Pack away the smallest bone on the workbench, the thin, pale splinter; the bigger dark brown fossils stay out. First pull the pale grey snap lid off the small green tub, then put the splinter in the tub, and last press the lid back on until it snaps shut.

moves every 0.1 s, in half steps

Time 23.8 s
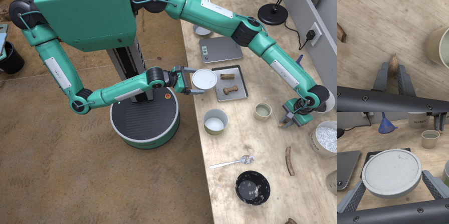C563 R512720399586547517519500402108e375719381 L603749353478597490461500592018e561681433

L499406506e513472511
L478408506500504498500
L455420508502508498500
L430446508502512498500
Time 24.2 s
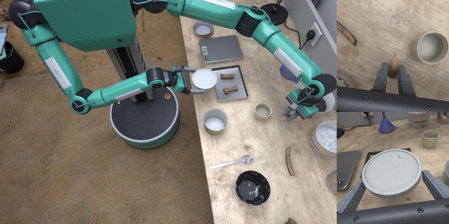C563 R512720399586547517519500402108e375719381 L599731353479597491464501593018e564673440

L408472506500516498500
L398488507500518498500
L396490507502516498500e504488524
L396492505502516496500e501496516
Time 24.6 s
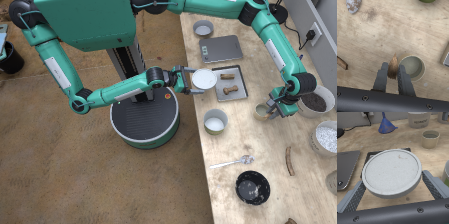C563 R512720399587547517519500402108e375719381 L579726354481598494475501597018e566668448

L398492505500518496500e501498512
L398492505500518498500
L398490507500516498500
L398492507500516496500
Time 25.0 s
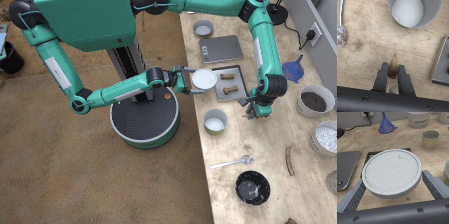C563 R512720399587547517519500402108e375719381 L558725355483599497488501599018e567667450

L402492504502516496500
L410492504502514498500
L420492503500514498500
L436494503500510498500
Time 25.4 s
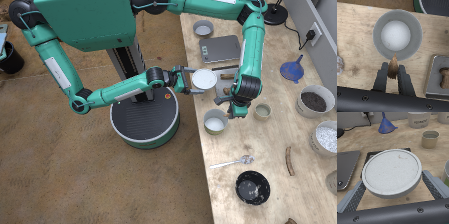C563 R512720399587547517519500402108e375719381 L539724356486599499499501600018e566671447

L452494504500508500500
L474496502500504500500
L490498503
hold
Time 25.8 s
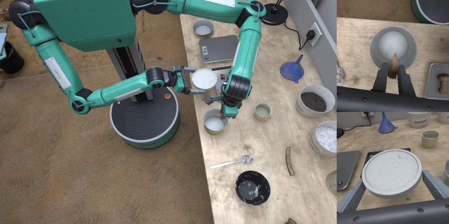C563 R512720399587547517519500402108e375719381 L532723356486599500502500600018e565673445

hold
L494520501
L490544501
L486562501
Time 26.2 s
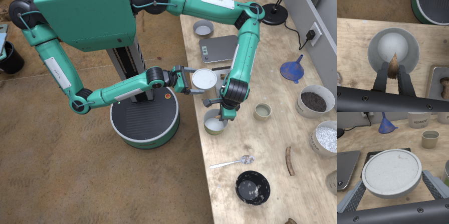C563 R512720399587547517519500402108e375719381 L531730356486599500502500600018e564676445

L486568501
L486566501e484542499
L490560501
L490550501
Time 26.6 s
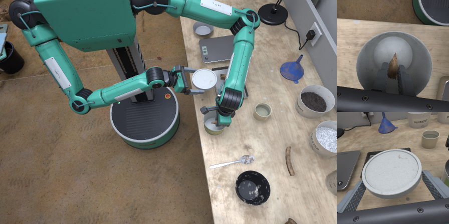C563 R512720399586547517519500402108e375719381 L529744356486599500502500600018e561683445

L492538501
L494528503
L494522503500500500513
hold
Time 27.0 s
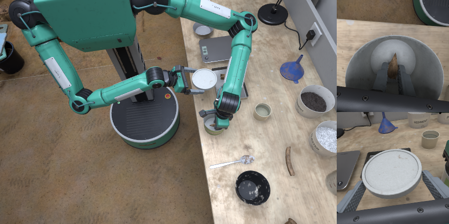C563 R512720399587547517519500402108e375719381 L528751356486599500502500600028e560687445

hold
L498498502
hold
hold
hold
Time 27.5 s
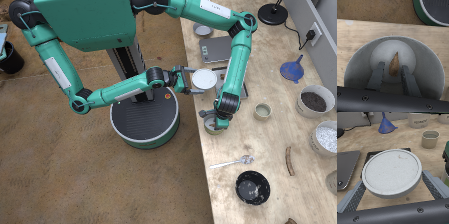C563 R512720399587547517519500402108e375719381 L528751356486599500502500600031e559687445

L502474502
L506448501
L508424501
L510412503500500500494
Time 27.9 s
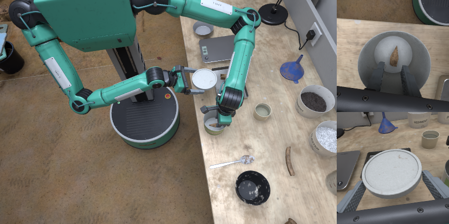C563 R512720399587547517519500402108e375719381 L530739356486599500502500600028e562682445

L516410503501500508500
L522420502499500516495e513464509
L524446504500500524500e507478513
L526472504501498532495
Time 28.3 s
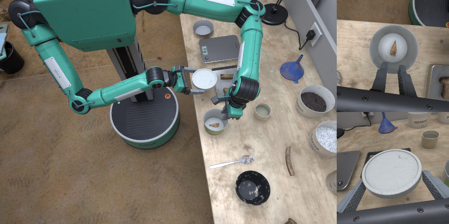C563 R512720399587547517519500402108e375719381 L535725356473596500502501600015e565674447

L526480502501498534500
L526480502501498534495
L526480504501500534500
L526480504501500534497
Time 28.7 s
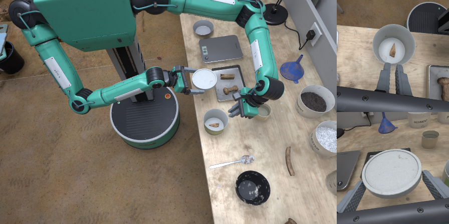C563 R512720399586547517519500402108e375719381 L541721356449586500501500600005e565673449

L526478504501498534500
L526478502501498532495
L524480502500498528500
L520482502500500526500
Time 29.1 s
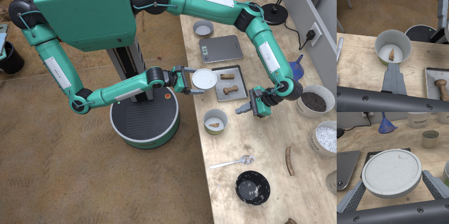C563 R512720399586547517519500402108e375719381 L547717356430571499499500600000e564677447

L516486503500500520500
L510488503499500514500
L504492504501500508500
hold
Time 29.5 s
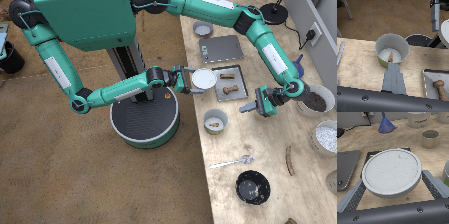C563 R512720399587547517519500402108e375719381 L550715356423564499499500600000e563679445

hold
R500500476
R503502446500500498500
R507504419
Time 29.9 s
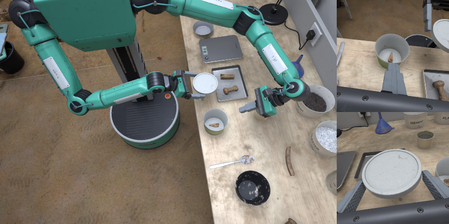C563 R513721391587547517519500402108e374717378 L550715356423564499499500600000e563679445

R508506403502500496500
R509506395
R509506395500500496500
R509504397500500496500
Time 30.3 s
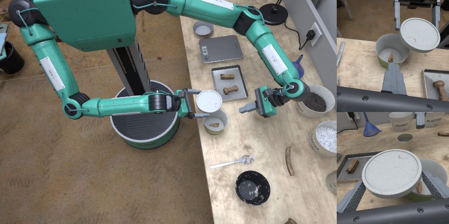C563 R515723368588544518520500402108e374709370 L550715356424564499499500600000e563679445

R510508403e523478490
R516520430
R521534460
R519534484500502498500
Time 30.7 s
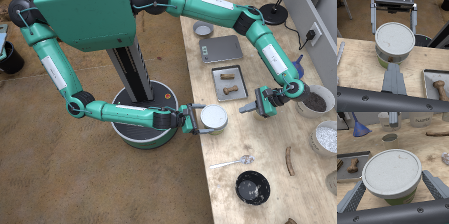C563 R520729354588544518520500402108e380706370 L550715356424564499499500600000e563679445

R508526497
R500514504500500500500
hold
hold
R498498502
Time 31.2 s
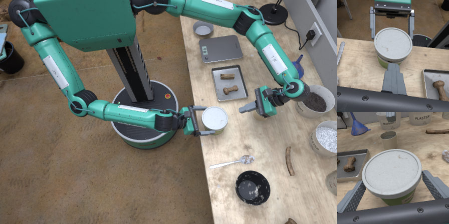C563 R520731354588543518519500402108e382707372 L550715356424564499499500600000e563679445

hold
R502500502
R506504503
R504506504
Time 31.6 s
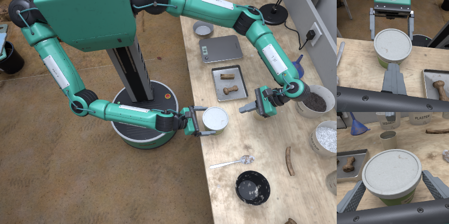C563 R521732354588543518519501402108e383707372 L550715356424564499499500600000e563679445

R500506504
R496506502
R496506502
hold
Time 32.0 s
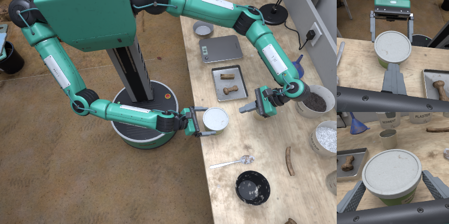C563 R521734355588543518519501402108e384707373 L550715356424564499499500600000e563679445

hold
hold
hold
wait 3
R496498502 L480504502
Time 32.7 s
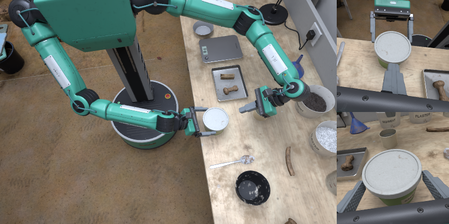C563 R522734355588543518519500402108e384707373 L550716356424564499499500600000e563679445

R496502502 L462510501500500498500
R498504502 L444514501500500496500
R498502502 L434518502
R498498502500500500490 L432520502500500498500
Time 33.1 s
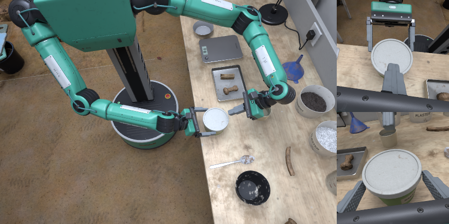C563 R522735355588543518519500402108e384708374 L538720356425566499499500600000e562681447

R496498502500500500510 L438520501500500498500
L450518502
L460518503500500498500
L468520503
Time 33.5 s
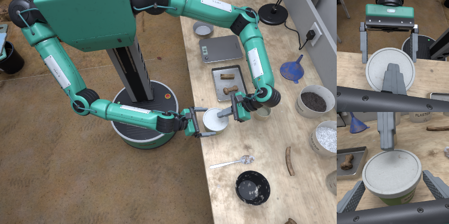C563 R521735355588543518520501402110e384708374 L528724356426567500499500600000e561684449

L474522502
L480522502e490522497
L484518501e490522497
L488516501
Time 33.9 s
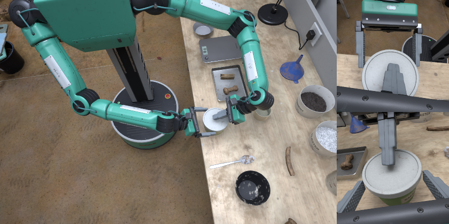C563 R521735355588543518520501402110e384708374 L524729355426567499499500600000e559687449

L494514503
L498512502
R498498502 L498512502
L498516502
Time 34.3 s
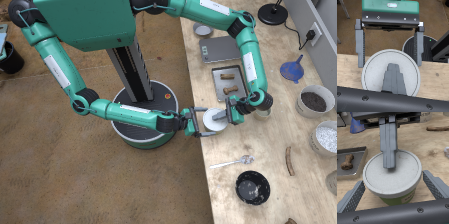C563 R521735355588543518519500402110e384708374 L524730355425567499499501600000e559688448

L498520504
L498522504
L498524504
hold
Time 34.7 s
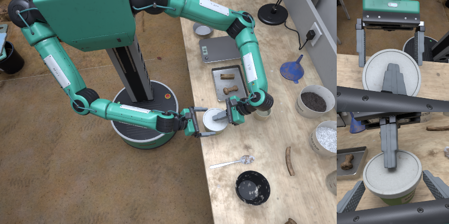C563 R521735355588543518519501402110e384708374 L524730355425566499499501600000e558689448

hold
R488498499
R476496496
R465490493 L495510506
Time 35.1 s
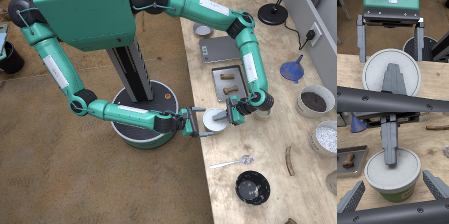C563 R518735354588543518519501402110e382708373 L524730355425566499499501600000e558689448

R461480491 L499492506502500496516
R459460491 L516468503
R457442496 L538444503500500500540
R458440498 L561442507500500500540
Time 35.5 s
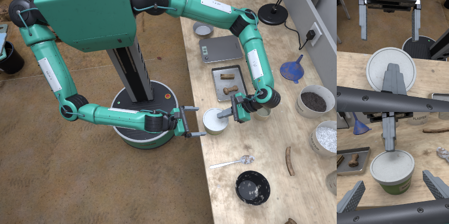C563 R510726352588544518519500402110e372708368 L530723355425566499499500600000e560685448

R464446497 L573452506500500502540
R472456496 L575462504500500502540
R480468498 L566470502500500502540
R488482499 L550474502500500502540
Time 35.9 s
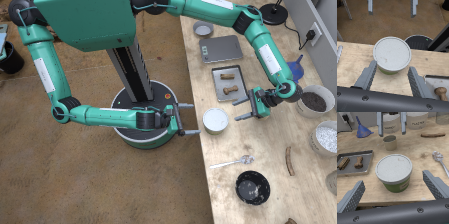C563 R504718351588544518519500402110e366705364 L546716356424565499499500600069e563680446

L534480503
L518488504
hold
hold
hold
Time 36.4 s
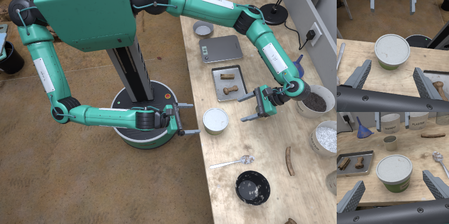C563 R504718351588543518520501402110e365705363 L549714356424565499499500600080e563678445

hold
hold
R498500502 L496498502
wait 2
L498498502
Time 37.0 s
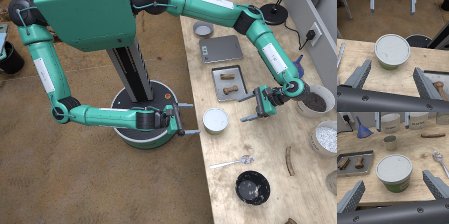C563 R504718351588543518520501402110e365705363 L549714356424565499499500600080e563678445

hold
hold
hold
hold
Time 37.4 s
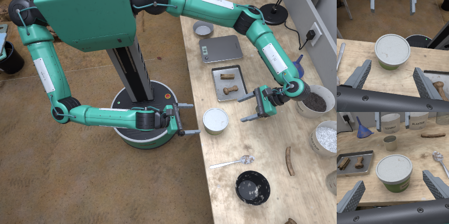C563 R504718351588543518520501402110e365705363 L549714356424565499499500600080e563678445

hold
hold
hold
hold
